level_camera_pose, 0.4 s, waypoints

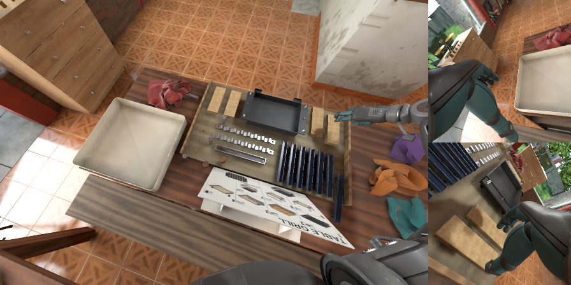R 601 613 351, 10 94 31, -96 0 30, 70, tips 15 5 124, 24 89 125, 6 90 125, -9 40 67. L -528 335 73, 0 100 0, 26 0 -97, 96, tips 15 12 123, 21 -106 124, 4 -106 125, -13 -107 122. Base. Head -15 68. Camera 1562, 0 93 37, 100 0 0
R650653338510594531404500530070t500500500i500500500m500500500r500500500 L368584268500600500526500403096t500500500i500500500m500500500r500500500 B500500500 E500500

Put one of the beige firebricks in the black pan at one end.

R651662338511594533405500530067i500499500m500497500
